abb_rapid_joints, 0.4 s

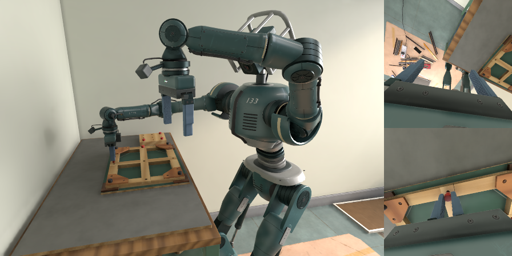R joints 76 42 -68 60 -105 95 31, 581 -362 74, 0 0 -100, -26 -97 0, 16. L joints 137 29 -124 68 -50 99 -151, 511 234 366, 0 0 -100, 0 -100 0, 110. Torso joints 380. Base. Camera 752 777 529, -44 -85 -28, -88 47 -1
T_ROB_R: MoveAbsJ [75.6,42.2,-68.3,60.4,-105.2,94.8,30.5], vmax, fine, tool0;
T_ROB_R: g_MoveTo 16.4;
T_ROB_L: MoveAbsJ [137.4,29.0,-124.3,67.7,-50.5,99.4,-150.6], vmax, fine, tool0;
T_ROB_L: g_MoveTo 110.0;
Set_torso [379.9];
Set_base [0.0,0.0,0.0];

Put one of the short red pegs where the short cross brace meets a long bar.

T_ROB_R: MoveAbsJ [74.6,42.1,-68.6,60.2,-105.5,93.5,30.5], vmax, fine, tool0;
T_ROB_R: g_MoveTo 0.3;
Set_base [0.0,-0.1,0.0];
